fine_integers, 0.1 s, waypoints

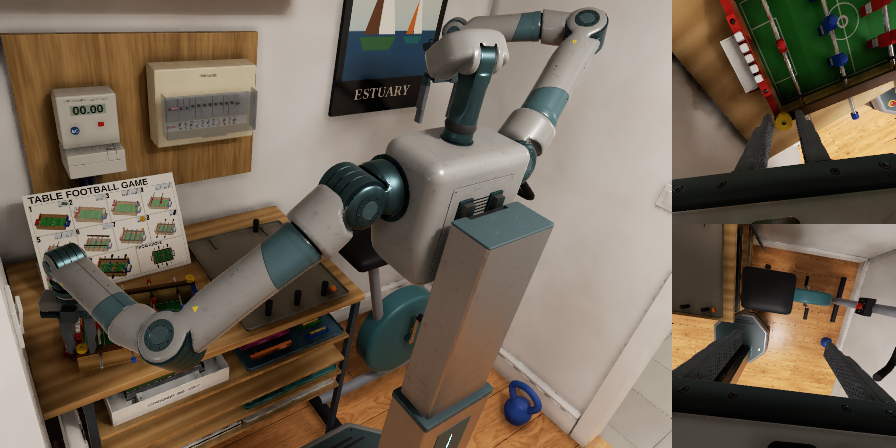R 461 -386 1377, 0 0 -100, 0 -100 0, 128. L 419 705 921, 1 -1 -100, -43 -90 0, 35. Base. Camera -569 806 1903, 65 -54 -53, -57 -81 14
46149,-38597,137673,-31408,-9,36,12800,41896,70515,92098,30628,-6840,138,3494,0,0,0

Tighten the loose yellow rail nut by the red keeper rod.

46163,-38583,137674,-31401,-9,19,12800,41935,70501,92061,30627,-6882,127,0,15,-59,-2
